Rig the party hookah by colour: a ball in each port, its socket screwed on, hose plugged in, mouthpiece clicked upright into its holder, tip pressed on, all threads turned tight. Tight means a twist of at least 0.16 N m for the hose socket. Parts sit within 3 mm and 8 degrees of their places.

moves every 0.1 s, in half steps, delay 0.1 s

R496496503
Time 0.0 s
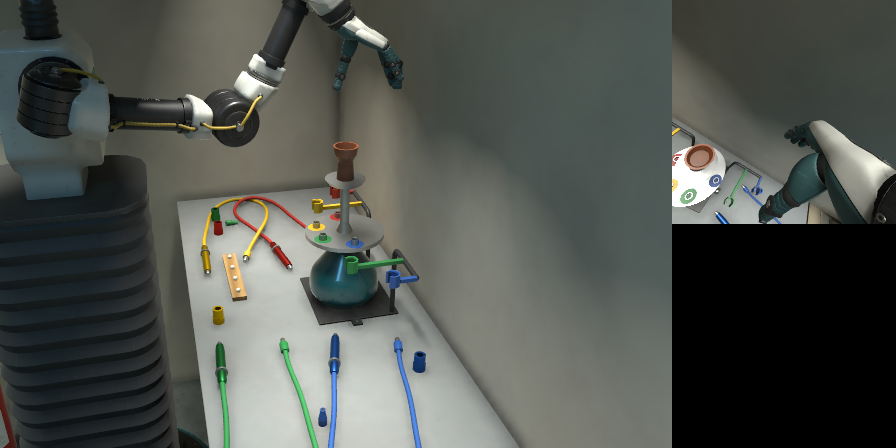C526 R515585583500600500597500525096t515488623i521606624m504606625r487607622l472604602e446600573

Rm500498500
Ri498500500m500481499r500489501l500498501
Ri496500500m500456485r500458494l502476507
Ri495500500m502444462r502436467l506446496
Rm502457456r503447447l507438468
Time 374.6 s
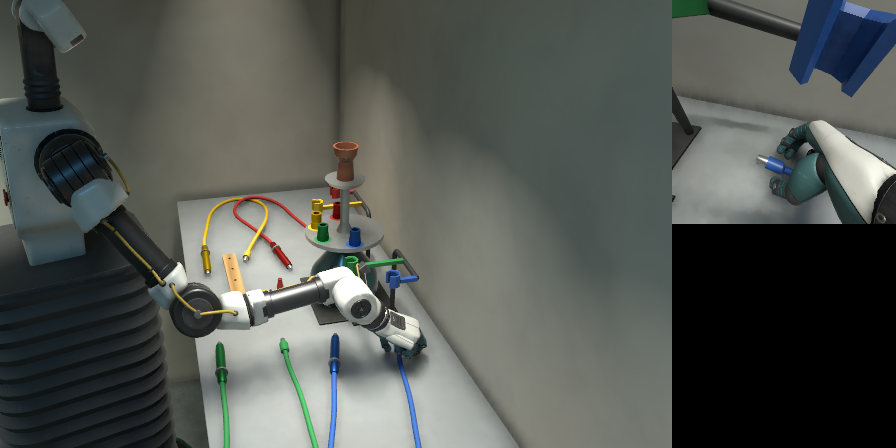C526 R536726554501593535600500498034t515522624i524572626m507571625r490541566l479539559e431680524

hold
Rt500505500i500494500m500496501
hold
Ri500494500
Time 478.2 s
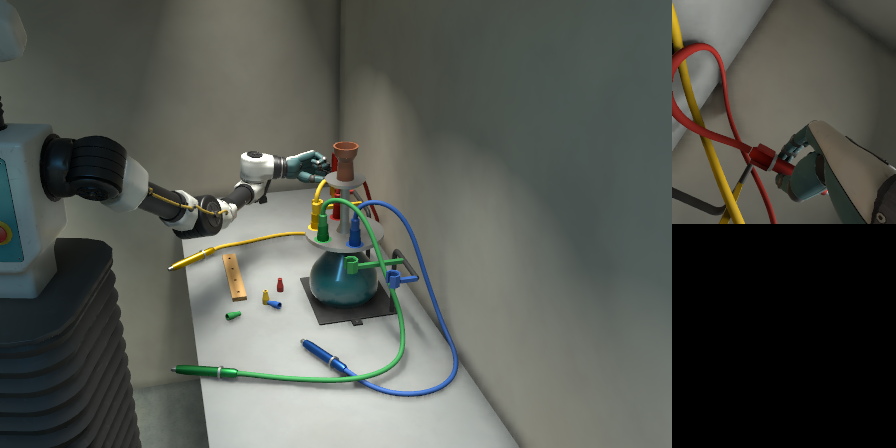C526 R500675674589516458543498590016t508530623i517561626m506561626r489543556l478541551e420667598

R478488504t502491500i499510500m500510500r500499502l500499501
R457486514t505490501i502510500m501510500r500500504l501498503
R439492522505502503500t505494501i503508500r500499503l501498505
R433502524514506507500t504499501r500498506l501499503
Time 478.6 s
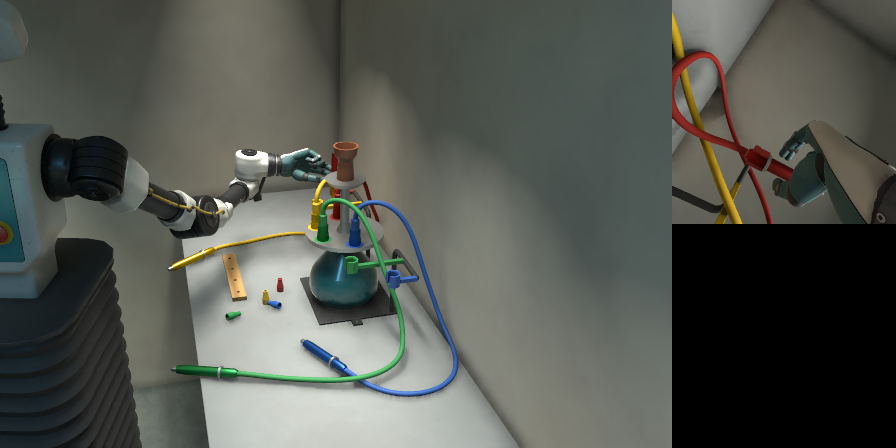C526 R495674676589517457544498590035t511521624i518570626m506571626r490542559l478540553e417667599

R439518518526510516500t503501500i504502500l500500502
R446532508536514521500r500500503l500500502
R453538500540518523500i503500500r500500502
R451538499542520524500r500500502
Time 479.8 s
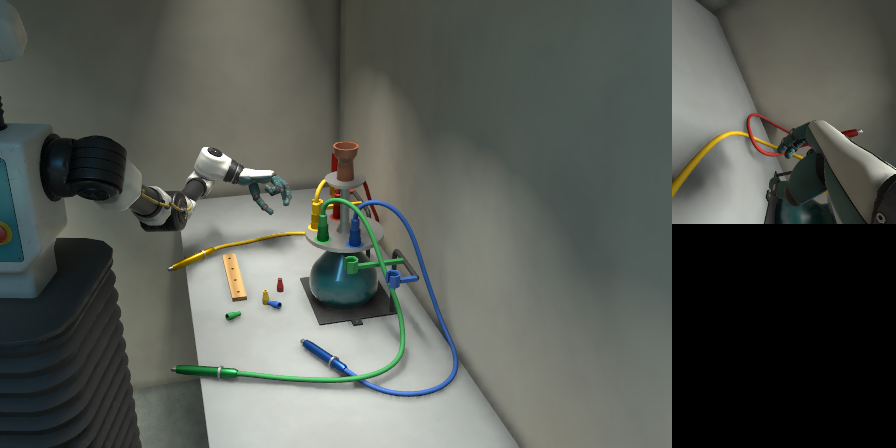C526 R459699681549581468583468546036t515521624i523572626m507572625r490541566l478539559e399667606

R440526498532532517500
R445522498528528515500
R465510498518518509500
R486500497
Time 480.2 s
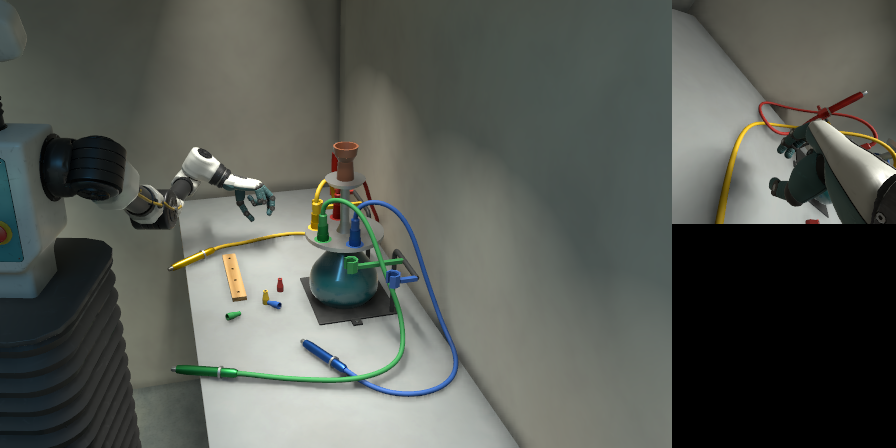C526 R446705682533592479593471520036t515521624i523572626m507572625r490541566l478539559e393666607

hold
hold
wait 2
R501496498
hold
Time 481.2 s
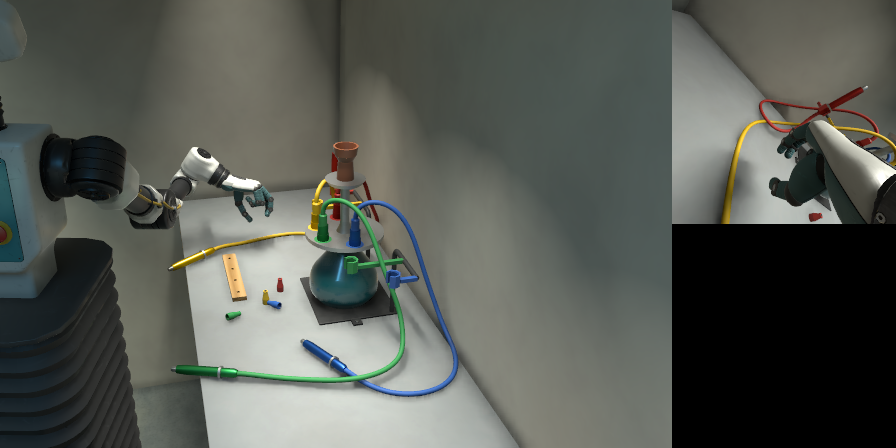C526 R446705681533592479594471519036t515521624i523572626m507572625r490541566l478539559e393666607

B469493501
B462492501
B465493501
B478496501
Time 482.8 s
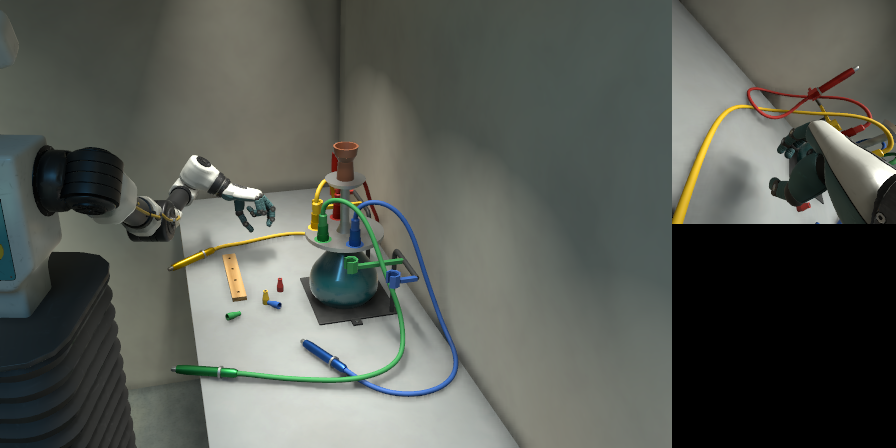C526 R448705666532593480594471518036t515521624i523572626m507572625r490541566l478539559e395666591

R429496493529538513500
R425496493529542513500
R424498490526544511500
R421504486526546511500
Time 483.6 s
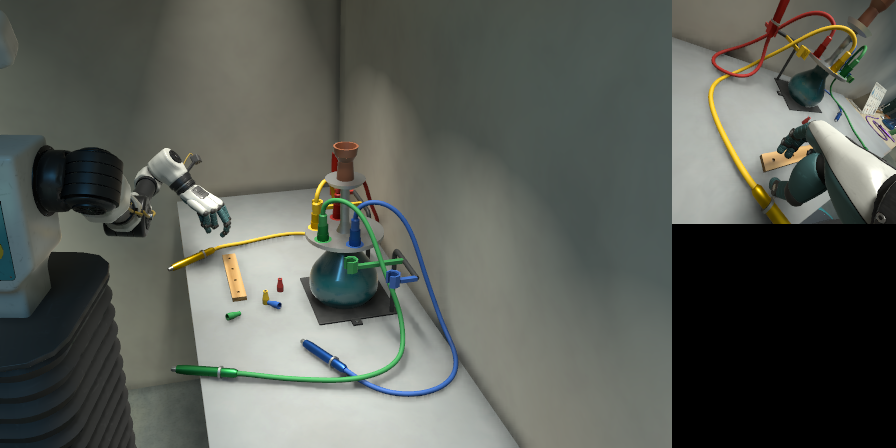C526 R417709663512599505587492452036t515521624i523572626m507572625r490541566l478539559e382664593

R424526477516546504500
R436518476511540501500
R461508484506524501500
R484502492502510501500
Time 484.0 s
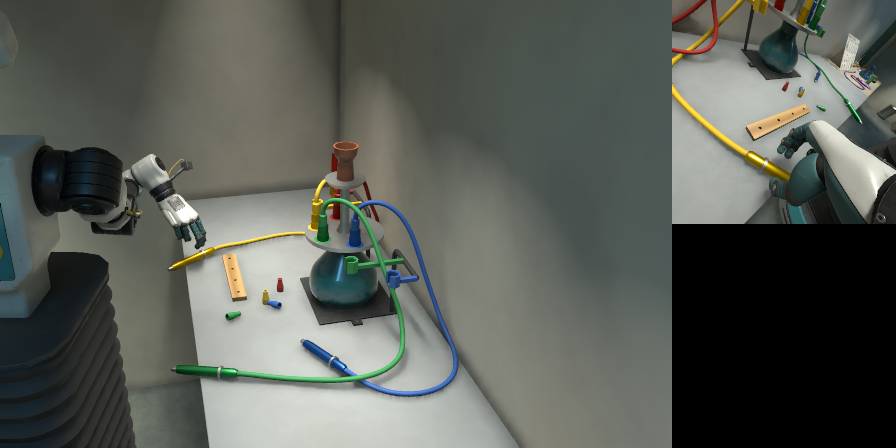C526 R402714659513598512569499427036t515521624i523572626m507572625r490541566l478539559e375662592

R499498497500502500500
hold
R501500498
R505518491
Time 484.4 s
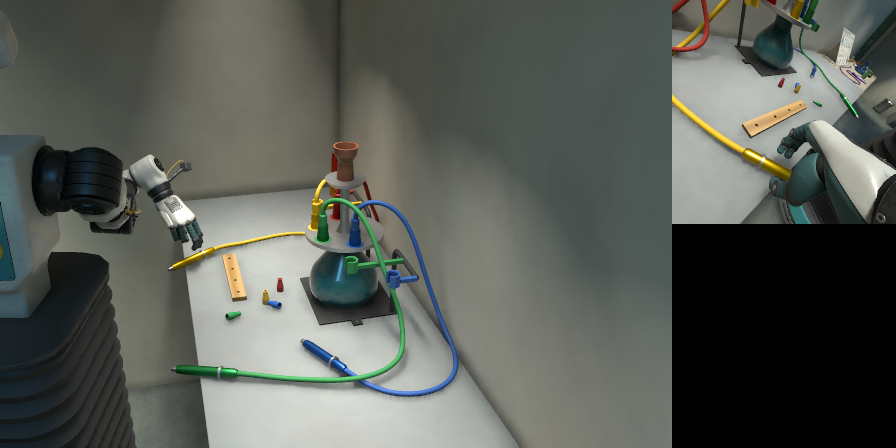C526 R402715658513598512567500426036t515521624i523572626m507572625r490541566l478539559e374662593

R510538485500498500500
R511548488
R508544497
R502524501
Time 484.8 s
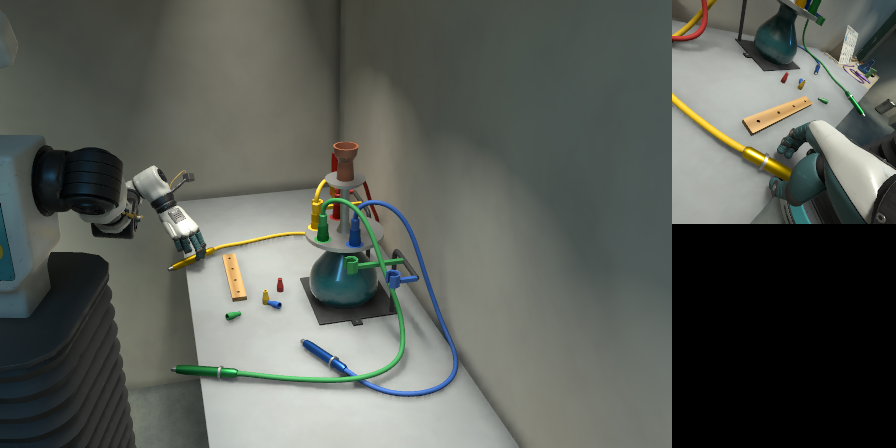C526 R404723657513598512568500426036t515521624i523572626m507572625r490541566l478539559e375664591

R498506499
hold
hold
Rt500504500i500494500m500495500
hold
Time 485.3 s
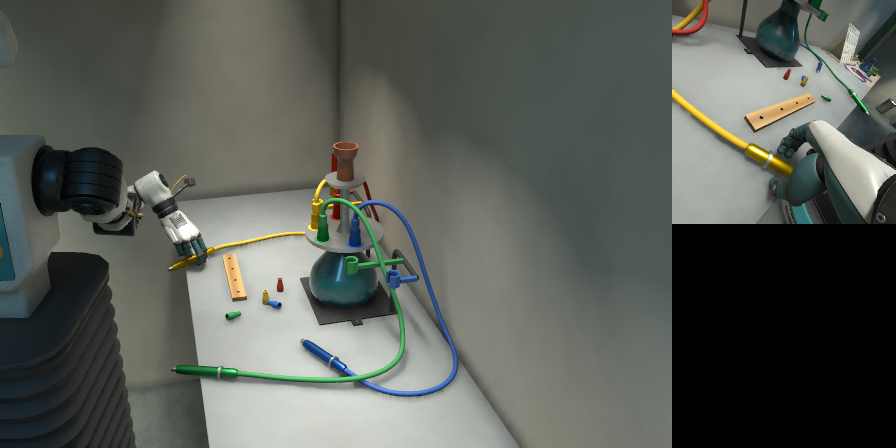C526 R404726657513598512568500426036t515521624i523572626m507572625r490541566l478539559e376663592

Ri500493500m500495500
Rt500504501i500493500m500495500
Ri500494500m500495500
Rt500504500i500493500m500495500
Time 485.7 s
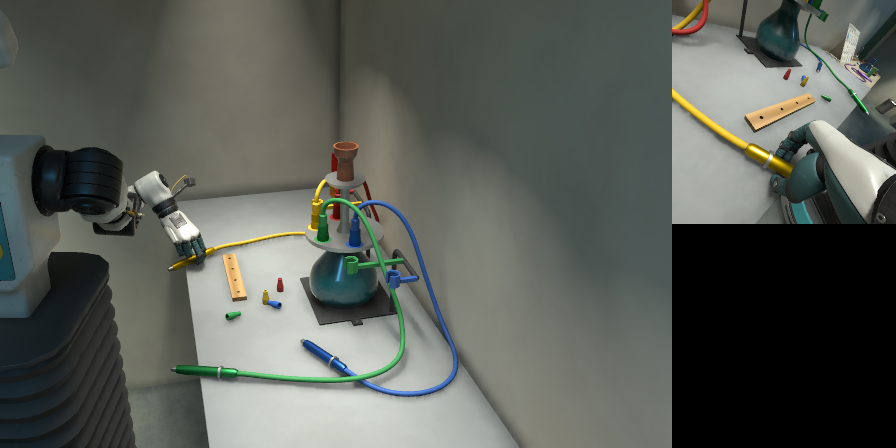C526 R404726657513598512568500426024t515526625i523563626m507566625r490541566l478539559e376663592

Rt500506500i500493500m500494500
Rt500504500i500498500m500495500
Rt500501500i500499499m500494500
Rt500509498i499493498m499497499
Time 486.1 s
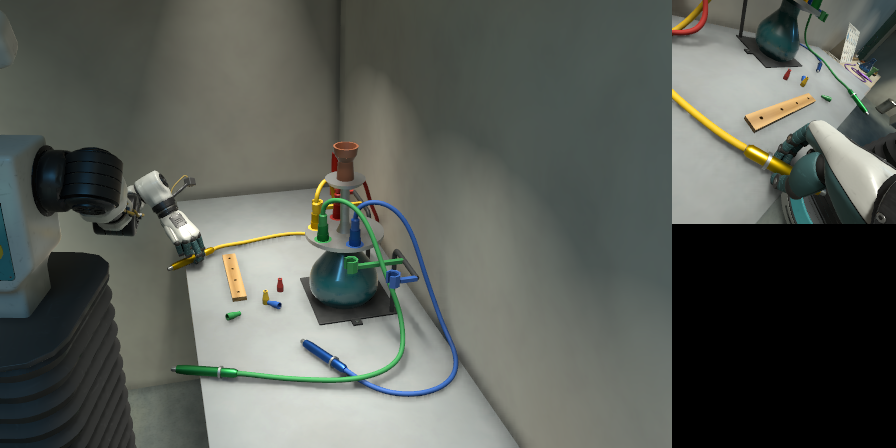C526 R404725657513598512568500426018t515528625i524560627m507560626r490541566l478539559e376663592

Rt502520494i498487496m499493496r500500497l501500498
Rt503530488i497483494m499489493
R499494497t503532487i497483493m499488493r500500497l501500497
R499480497i497482493m499487494r500500497l501500497
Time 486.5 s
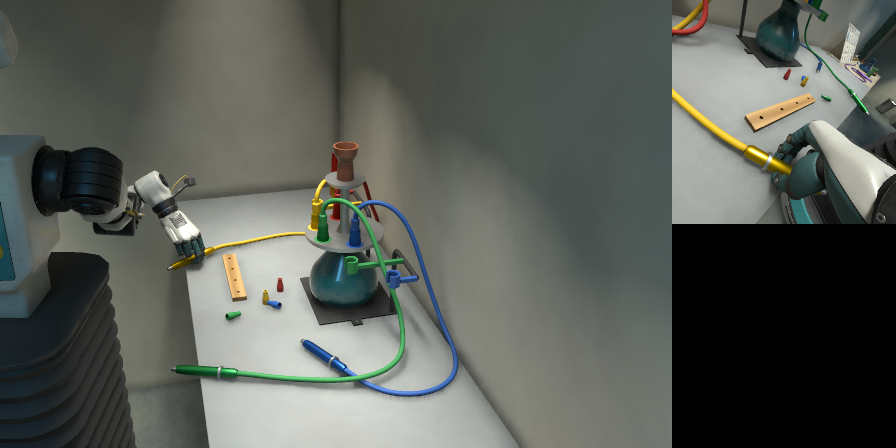C526 R404726657513598512568500426015t515529625i524559626m506559625r490540564l479539558e376663592

R501462498r500500497
R506442501498492499500r500500497l500500498
R512430502496482500500t505531488m499486493r500500497l500500498
R526440507488468501500
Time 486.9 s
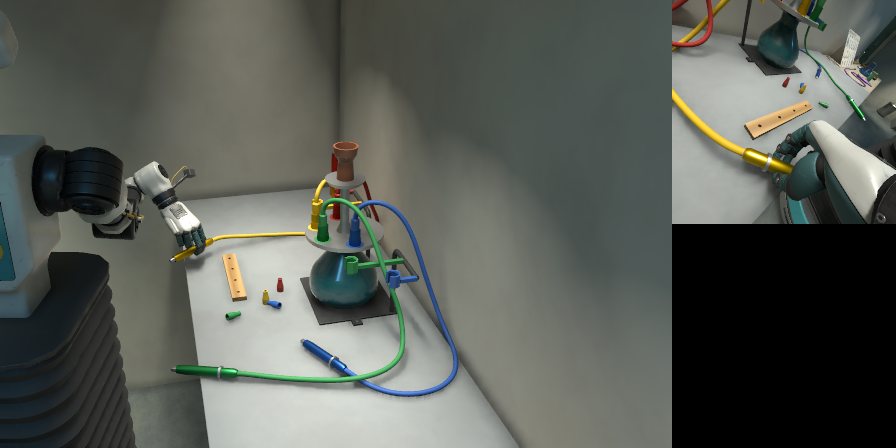C526 R405717657513599511571499429014t514529625i526558626m506560625r490540561l479539555e376665591

R538456509484458501500r500501497l500501498
R544466507480454499500
R546464503478452495500
R545462501476452494500t506531488r500501498l500501499
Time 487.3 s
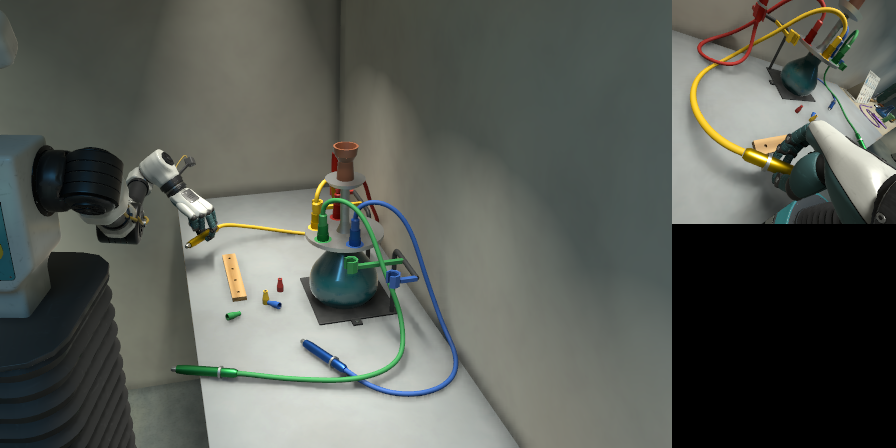C526 R413708659510599502588492454014t514529625i526557626m506560625r490541558l478540552e379667590

R544460498474454493500
R544458493472458490500
R544456489468458488500
R547456488466460487500t506531488i494482493r500501499l500501499
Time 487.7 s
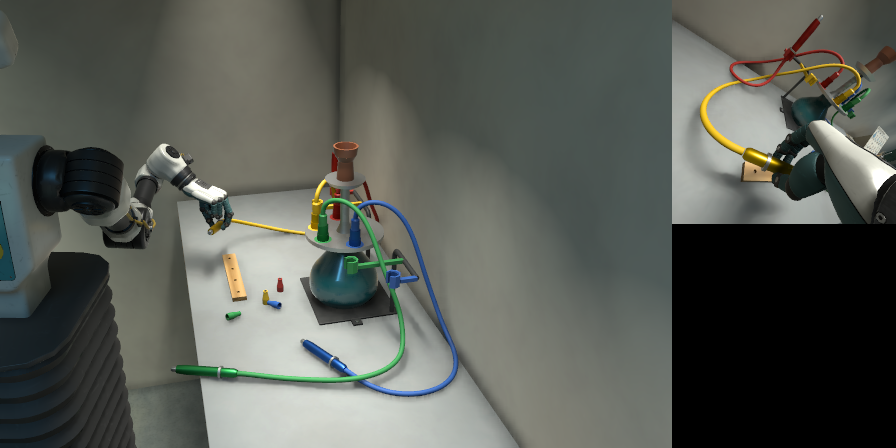C526 R423700658517598487597481487014t514529625i526558626m506560625r490542556l478541551e382669588

R549456487466462487500
R554460487464464486500
R558462487463464485500
R562464489463466485500
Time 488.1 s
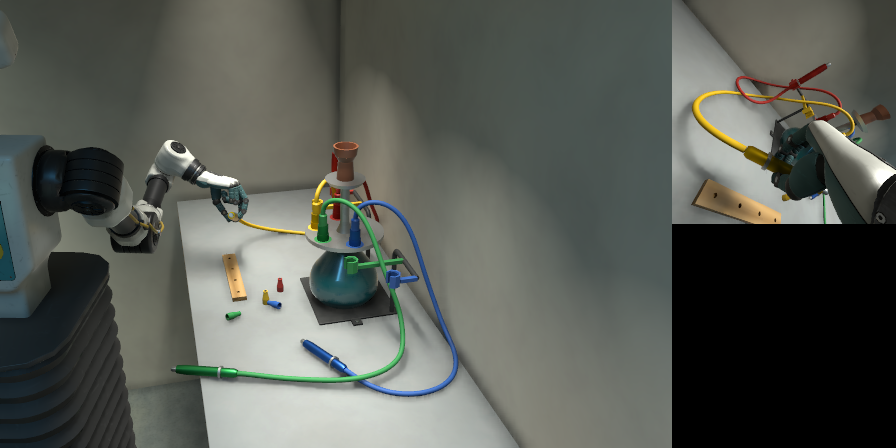C526 R435692655532590469594473520015t515529625i523558627m505559625r490543556l478542551e387671587

R566466489461468484500
R570464491460470482500
R568464490460472482500
R566462489457474482500
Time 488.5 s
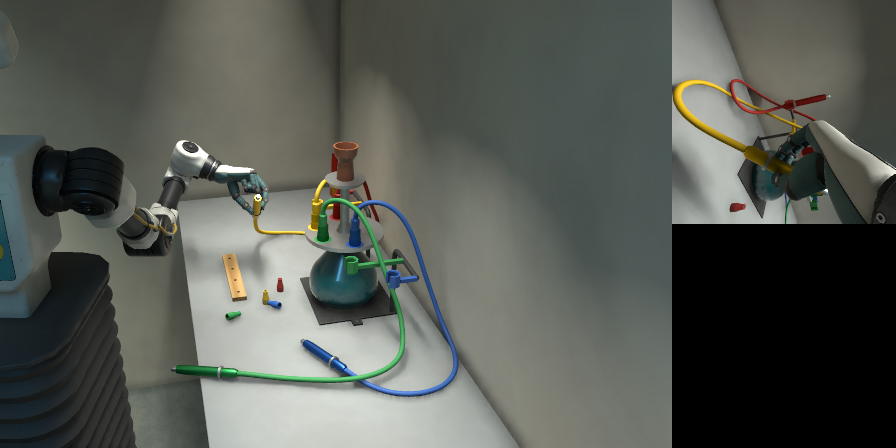C526 R451685653551574455583472548015t515529625i523558627m505559625r490543556l478542551e394673586

R565458488456476482500
R563456487456478480500
R560454488456480480500
R558452487455482479500
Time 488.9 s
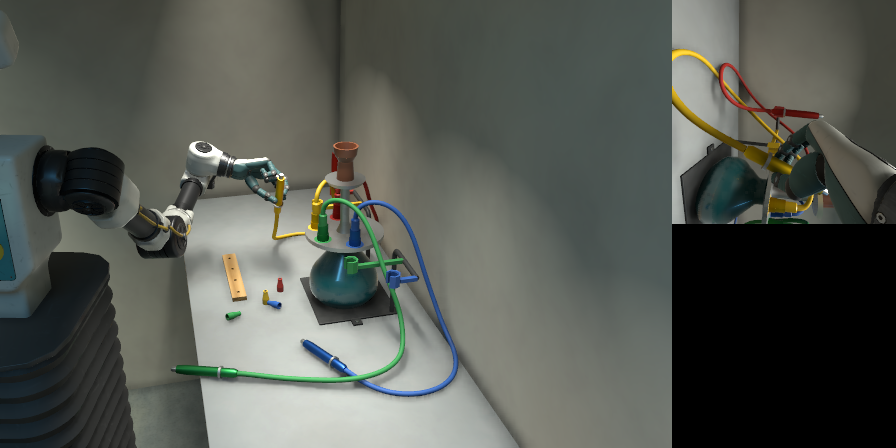C526 R465676650568549445570481569015t515529625i523558627m505559625r490543556l478542551e402673584

R556450488455484479500
R551452488456486482500
R543454491461490484500
R523470494476494490500
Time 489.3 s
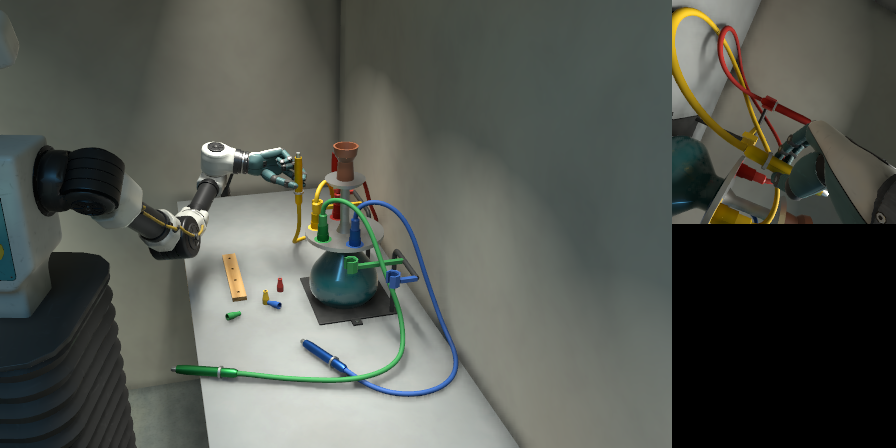C526 R478665648579520442560497580015t515529625i523559627m505559625r490543556l478542551e409673583

R506486497
hold
hold
Rt504531488i497481492m500488494
hold
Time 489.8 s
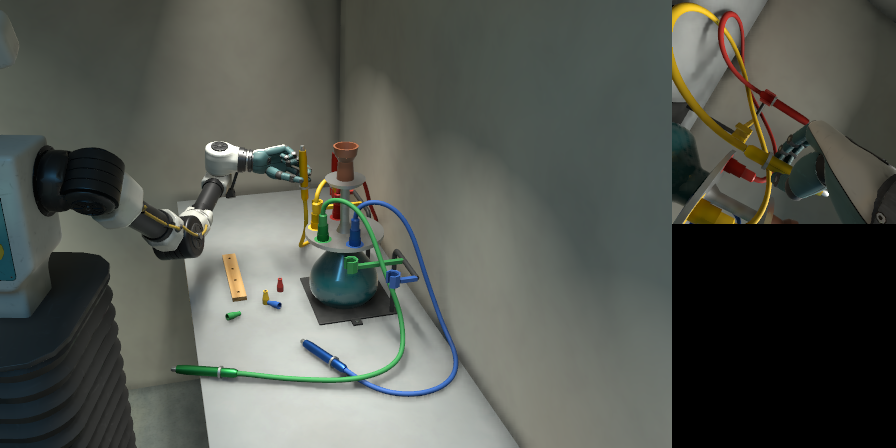C526 R480663648580513442559501581015t515529625i523559627m505559625r490543556l478542551e412672582

R497498496
hold
hold
hold
R514498503502500501500
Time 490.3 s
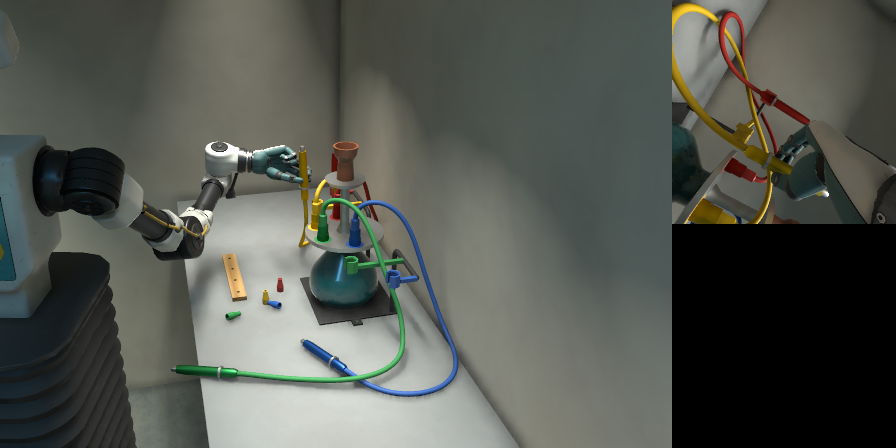C526 R480663648580514442559500581015t515529625i522559627m506559625r490543556l478542551e412672582

R532500508504500502500
R540500509
R535502507
R521510504
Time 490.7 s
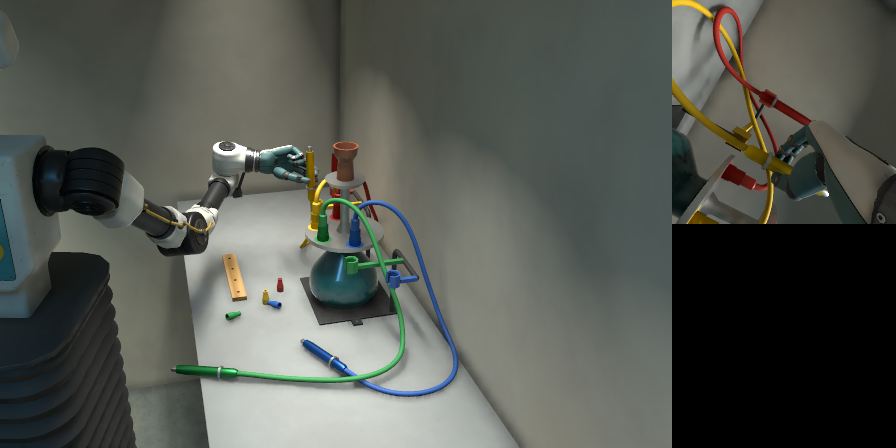C526 R485664650580515442559500581015t515529625i522559627m506559625r490543556l478542551e414670584

R506516501t503531488
R499520497
R497520496
R499512497
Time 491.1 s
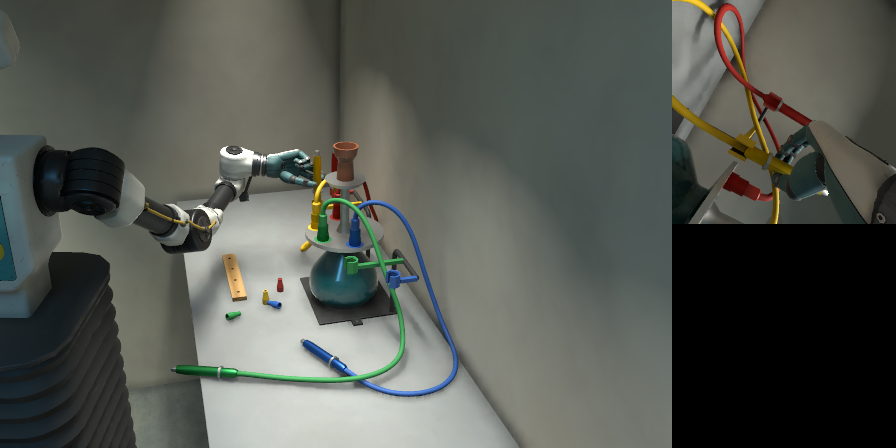C526 R488667650580515442559500581015t514529625i522558627m506559625r490543556l478542551e416669584

hold
hold
R499518497t506535485i498479491m500485493
R497528496t507541480i497476489m499482491
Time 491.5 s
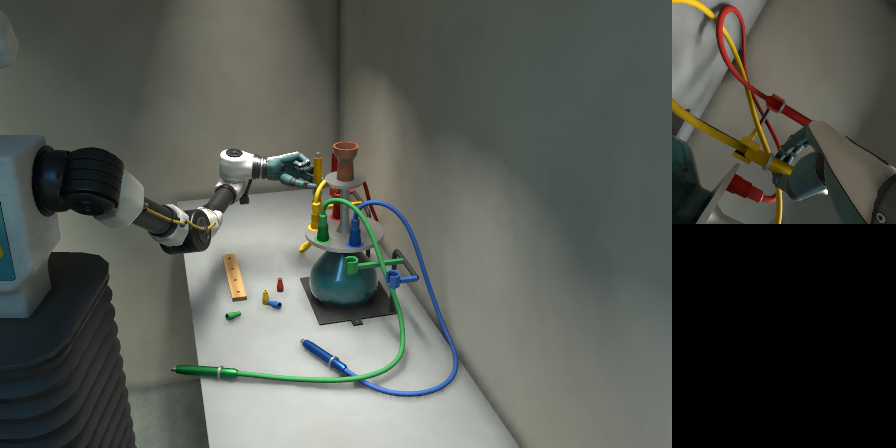C526 R489669651580515442558499581015t513529625i522558626m506559625r490543556l478542551e416669584

R496534495t508542479i498475488
R495532493m499481490
R494536490t512542479i495475488m503480489
R492542489t512542479i497476488
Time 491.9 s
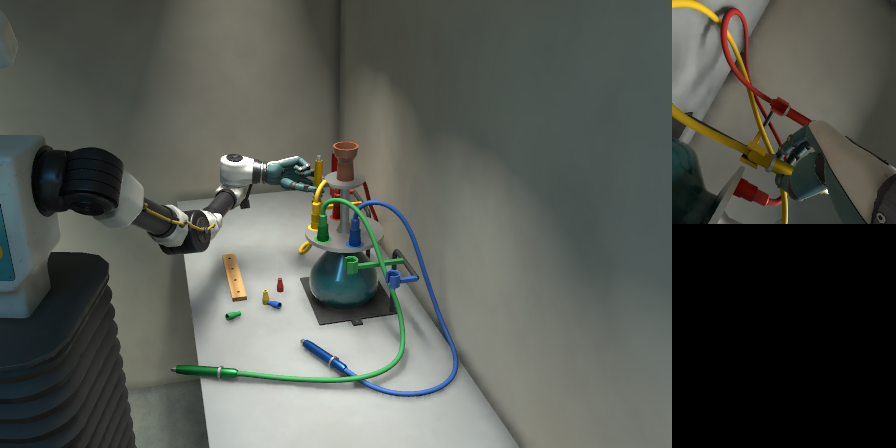C526 R489672651580514442558498581014t508530624i522558626m500560625r490543556l478542551e415670583

R492550489
R494538490498500504500
R494538490
hold
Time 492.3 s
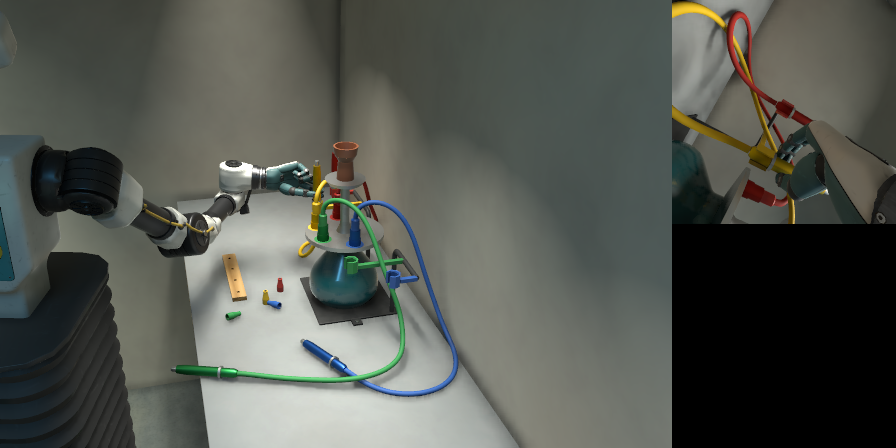C526 R488675650581514443558497581014t509532623i522560626m508560626r490543556l478542551e415671582

R497526494
R498518495
R497510496
R499502497
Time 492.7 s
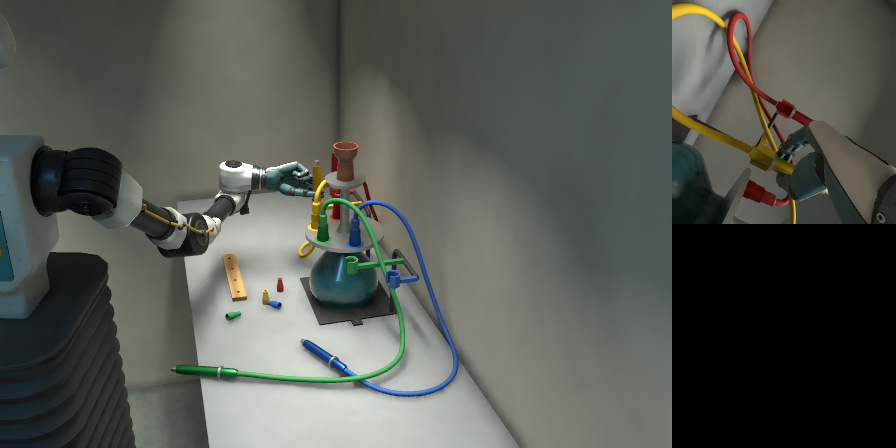C526 R488675650581514443558497581014t508532623i523560626m508561626r490543556l478542551e415671582

hold
hold
hold
R497502496t505522492i498486495m498489495
R497500496t499500500i500499500m500499500
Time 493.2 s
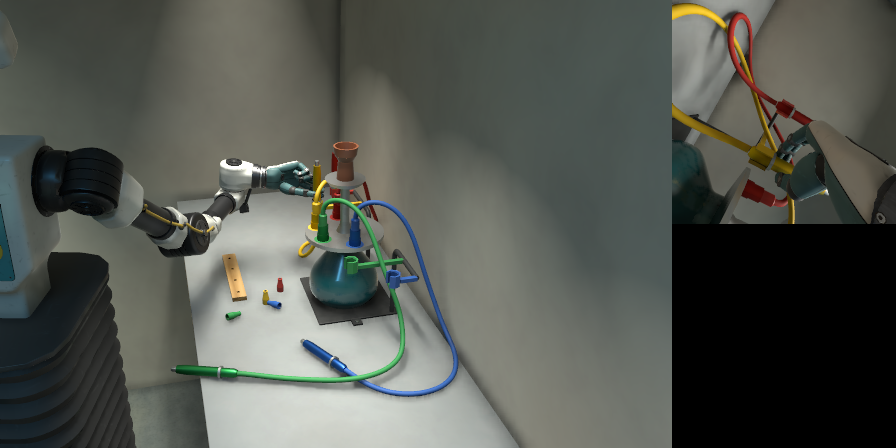C526 R488675650580515442558498581014t510531624i523560626m509560626r490543556l478542551e415671583

R497498496t500498500i500502500m500502500
R495494497t500496500i500504500m500504500
R483490507t502492500i500511499m500510499r500499502l500499501
R466488518t504488500i500514498m499513499r500498506l501497503
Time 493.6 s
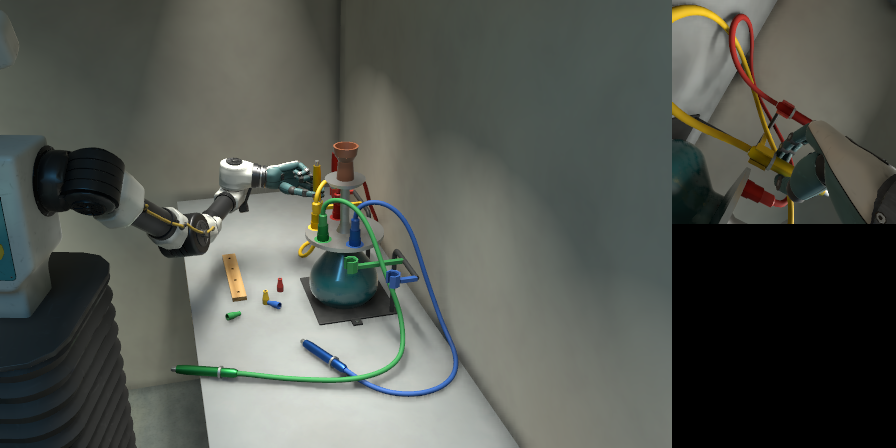C526 R488675650580515442558499581021t509528624i523563627m509563626r490543556l478542551e415671582

R449492525501500507500t504494500i500509499m498509499r500499505l500499504
R442500524505500516500i500503500m498503500r500499503l501498505
R451518508507500531500t502502500r500500502l501499506
R462534491509498543500r500500502l501499504
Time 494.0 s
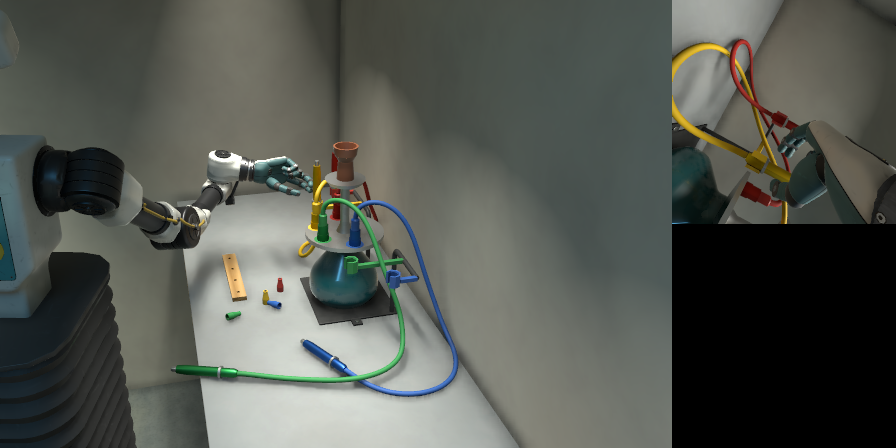C526 R478675655579523443558503581039t513520624i523574626m507573625r490541561l478539555e409668587

R464544486510494550500i501499500r500500502
R457542491510488550500r500500502l500500501
R447538498507484548500r500500502l500500501
R439534500506480546500r500500502
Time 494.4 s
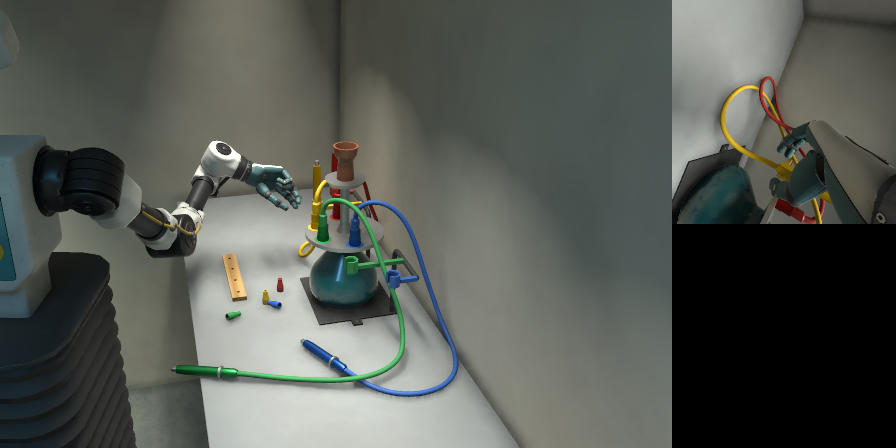C526 R469686654569553450549517585037t514521624i524573626m507573625r490541563l479539559e407672584

R434530502507476544500r500500502
R431524503507474544500
R426518504508470542500
R423512505507466539500
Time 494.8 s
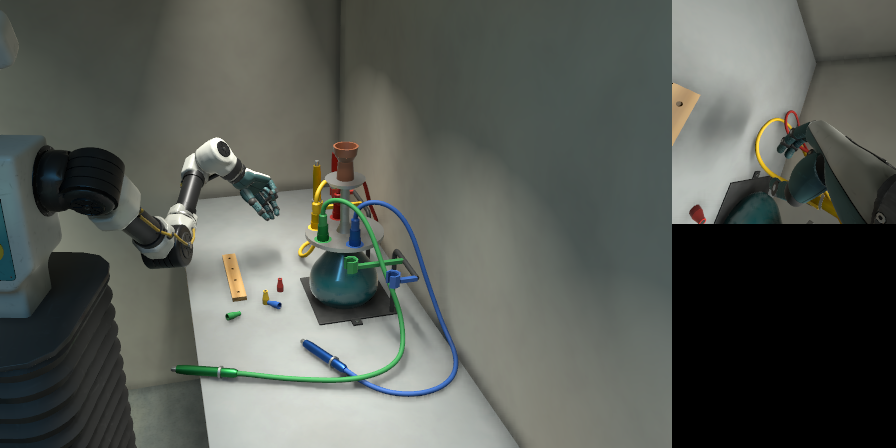C526 R455693655556575464526526593037t514521624i524573626m507573625r490541566l479539559e406677580

R419506503506464537500
R417498500508464533500
R413494498509460531500
R411488494509458531500
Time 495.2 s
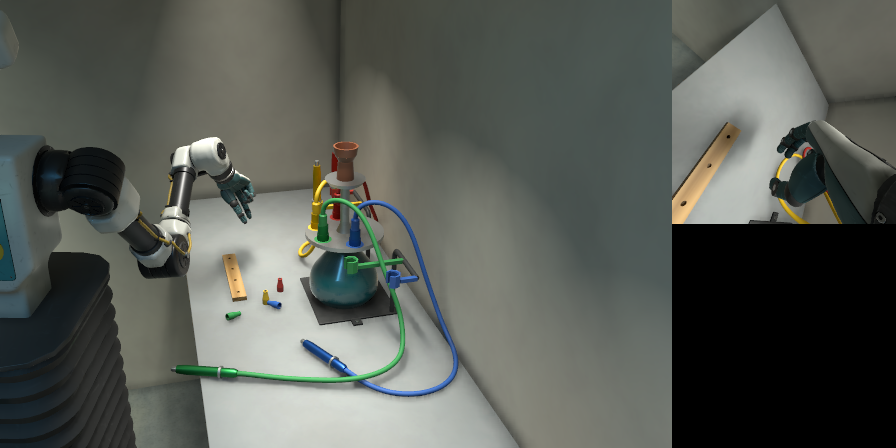C526 R437695657542589481494523597037t514521624i524573626m507573625r490541566l479539559e405680575

R411482490508458529500
R411480485509456527500
R413476482510456523500
R414472478511456522500
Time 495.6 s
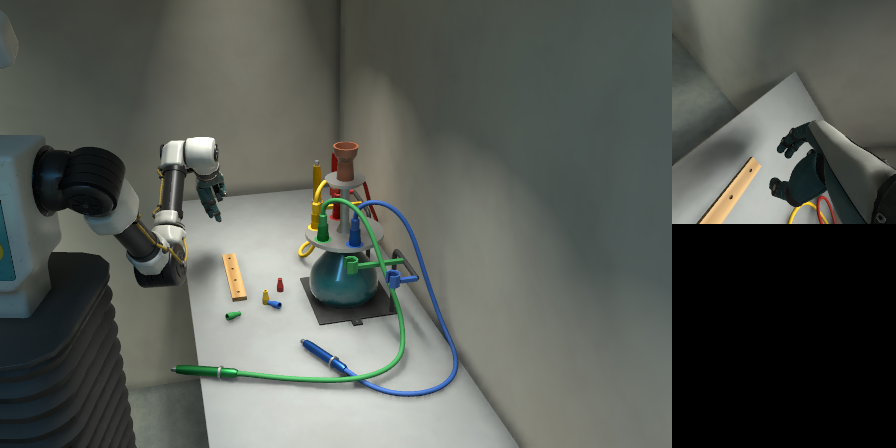C526 R418692655527596498459513591037t514521624i524573626m507573625r490541566l479539559e403684571

R423472474510458519500
R434474475509464514500
R462484483504480509500
hold
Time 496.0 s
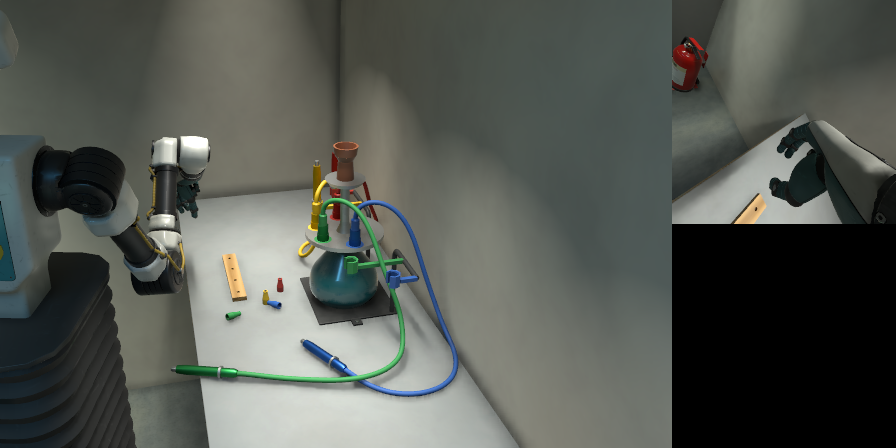C526 R403687651515598511435501576037t514521624i524573626m507573625r490541566l479539559e403686567

hold
R500498500500500500500
hold
hold
hold
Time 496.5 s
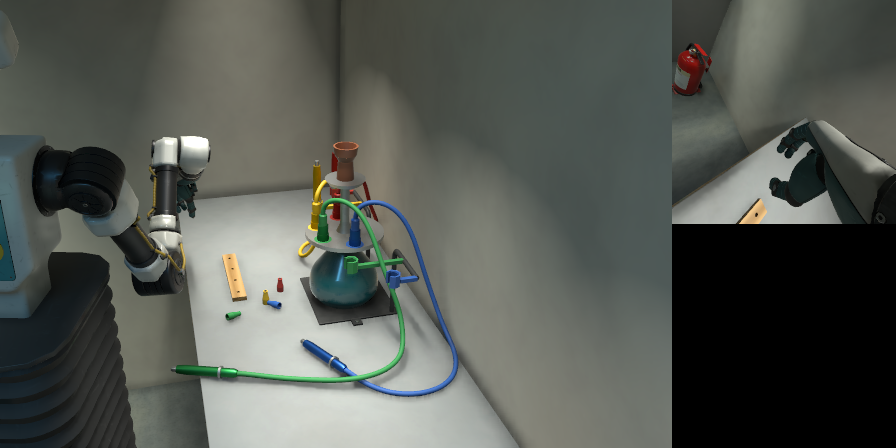C526 R402687651513598512434500575037t514521624i524573626m507573625r490541566l479539559e403686567

B501501497
B503503491
B505505483
B507507476
B509509470
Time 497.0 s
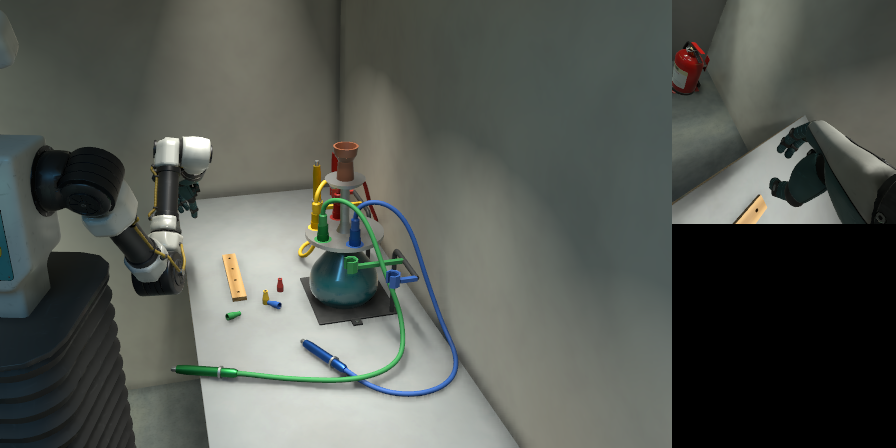C526 R405687650514598511436500577037t514521624i524573626m507573625r490541566l479539559e403686567

B511510464
B513512457
B515514451
B517515445
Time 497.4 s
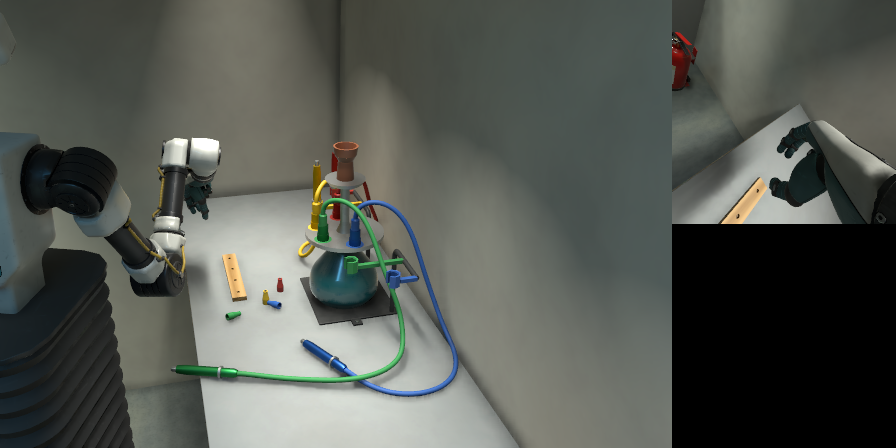C526 R414687648515598510445500583037t514521624i524573626m507573625r490541566l479539559e403686565

B518516441
B520518435
B521519431
B523520427
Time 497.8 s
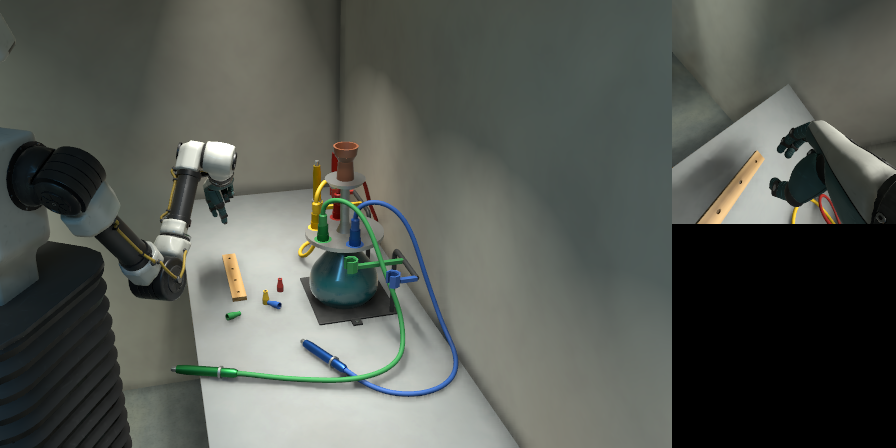C526 R428687642516598507460500592037t514521624i524573626m507573625r490541566l479539559e404686562

B524521424
B525522421
B526522418
B526522417
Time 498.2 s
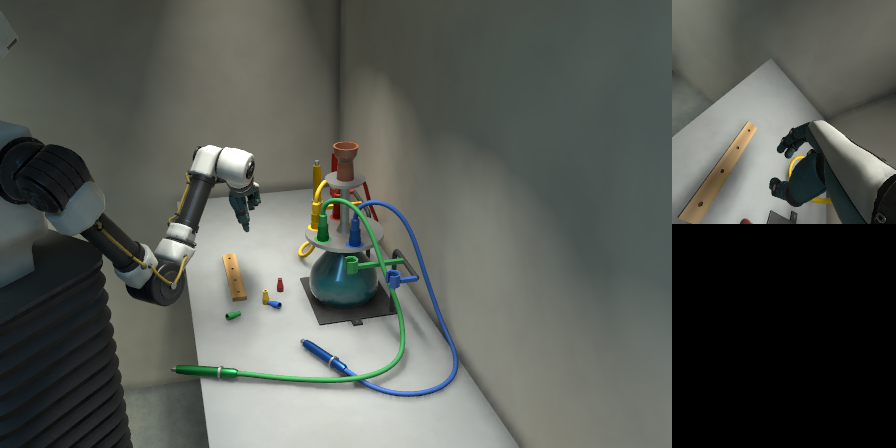C526 R445687631517598503482500598037t514521624i524573626m507573625r490541566l479539559e403686559

B526523415
B527523414
B527523414
B527523414
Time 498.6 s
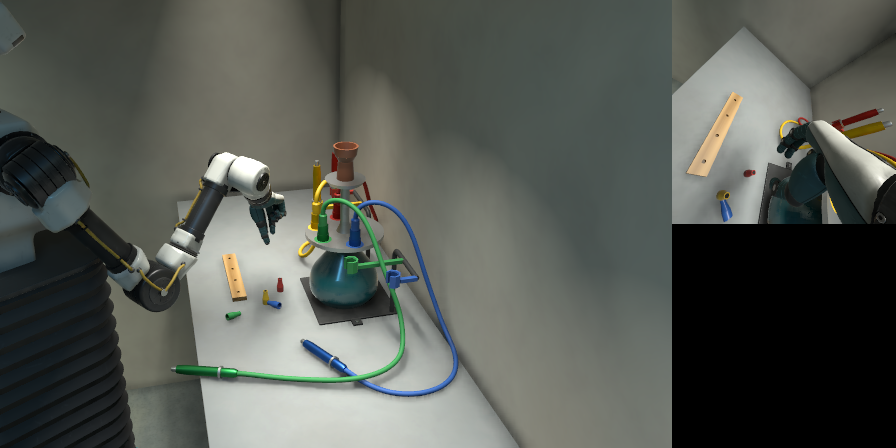C526 R461687614518598499507500600037t514521624i524573626m507573625r490541566l479539559e402686555

B527523415
B526523417
B525522418
B524521422
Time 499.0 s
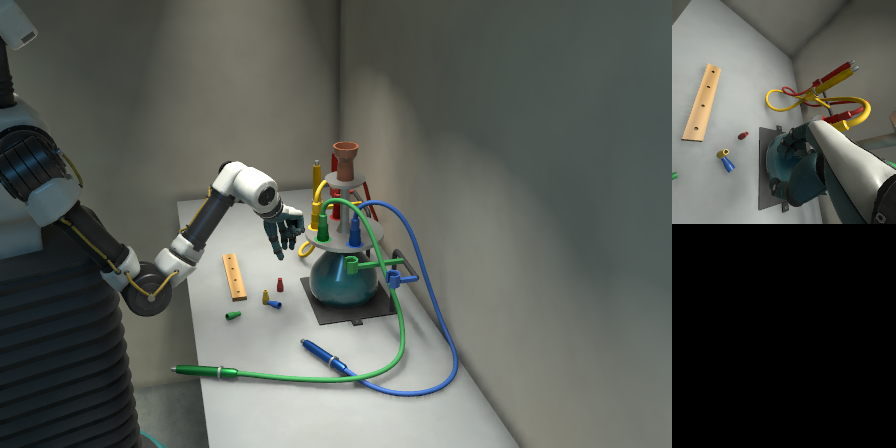C526 R471687594517598494532500595037t514521624i524573626m507573625r490541566l479539559e399686551

B524521425
B523520428
B521519432
B519517437
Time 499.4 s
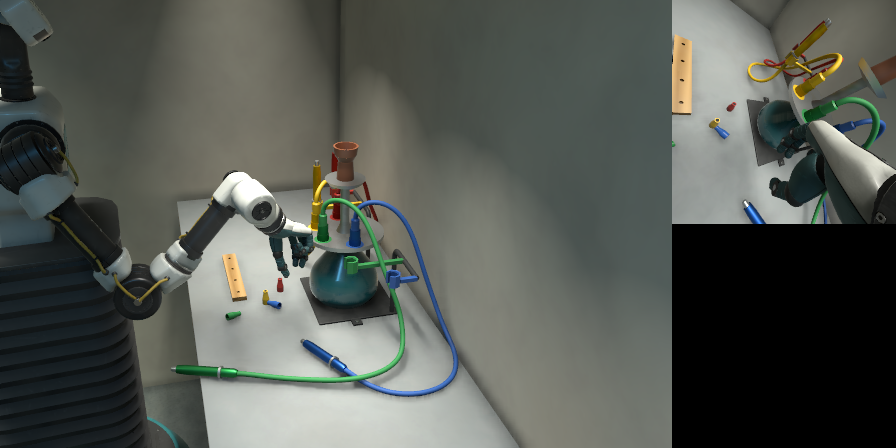C526 R476687575515598491552500585037t514521624i524573626m507573625r490541566l479539559e397686549

B518516442
B516515447
B514513453
B513511459
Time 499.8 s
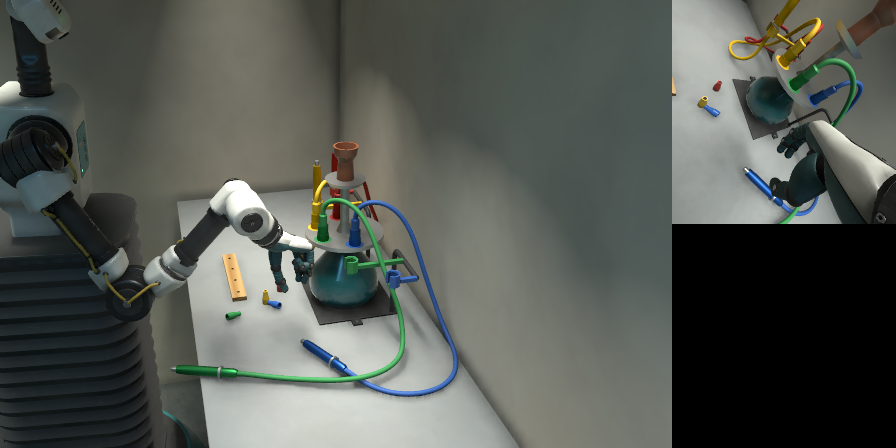C526 R477687559513598488567500575037t514521624i524573626m507573625r490541566l479539559e394686547

B511510465
B508509471
B506506478
B504504486
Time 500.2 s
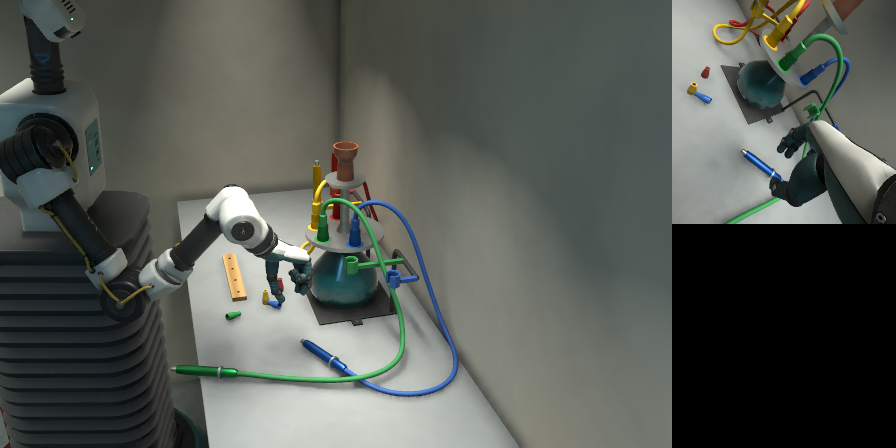C526 R477688549512598487574500567037t514521624i524573626m507573625r490541566l479539559e392686547

B503502492
hold
hold
hold
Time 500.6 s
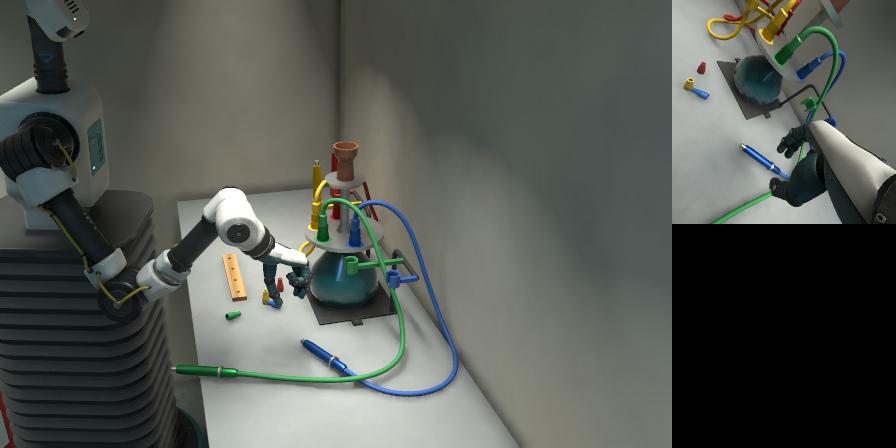C526 R476687546511598487576500565037t514521624i524573626m507573625r490541566l479539559e392686547

hold
R514516503
R532538503500498500500
R546556503
